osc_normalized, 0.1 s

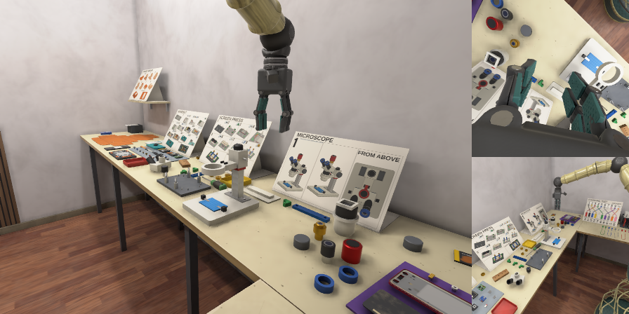R 847 -392 309, 1 -1 -100, -29 96 -1, 56. Base. Camera 299 -826 393, 66 70 -25, 73 -68 2

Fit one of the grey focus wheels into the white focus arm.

[0.065, -0.130, -0.075, -0.035, -0.047, -0.071, 0.00, 0.000, 0.000, 0.000]
